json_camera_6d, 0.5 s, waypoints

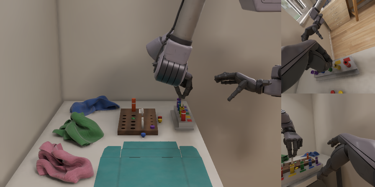R 360 -23 1667, -89 44 5, -36 -78 52, 96, tips 15 -12 123, 26 105 124, 5 106 125, -16 106 122, -40 102 103. L 170 8 1568, 0 97 26, -96 7 -25, 0, tips 16 -40 123, 21 -49 125, 5 -55 125, -12 -43 55, -28 -40 51. Base. Camera 533, 0 -97 -25
{"right": {"position": [0.360, -0.023, 1.667], "rotation": [-0.270, -0.445, -0.854, -0.356, -0.778, 0.518], "gripper": 0.096, "thumb": [0.015, -0.012, 0.123], "index": [0.026, 0.105, 0.124], "middle": [0.005, 0.106, 0.125], "ring": [-0.016, 0.106, 0.122], "little": [-0.040, 0.102, 0.103]}, "left": {"position": [0.170, 0.008, 1.568], "rotation": [0.264, 0.247, -0.932, -0.965, 0.070, -0.254], "gripper": 0.000, "thumb": [0.016, -0.040, 0.123], "index": [0.021, -0.049, 0.125], "middle": [0.005, -0.055, 0.125], "ring": [-0.012, -0.043, 0.055], "little": [-0.028, -0.040, 0.051]}, "base": [0.000, 0.000, 0.000]}

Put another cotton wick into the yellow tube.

{"right": {"position": [0.360, -0.023, 1.667], "rotation": [-0.270, -0.445, -0.854, -0.356, -0.778, 0.518], "gripper": 0.096, "thumb": [0.015, -0.012, 0.123], "index": [0.026, 0.105, 0.124], "middle": [0.005, 0.106, 0.125], "ring": [-0.016, 0.106, 0.122], "little": [-0.040, 0.102, 0.103]}, "left": {"position": [0.170, 0.021, 1.570], "rotation": [0.263, 0.259, -0.929, -0.965, 0.073, -0.253], "gripper": 0.000, "thumb": [0.015, -0.045, 0.122], "index": [0.021, -0.049, 0.124], "middle": [0.005, -0.050, 0.123], "ring": [-0.012, -0.043, 0.055], "little": [-0.028, -0.041, 0.051]}, "base": [0.000, 0.000, 0.000]}
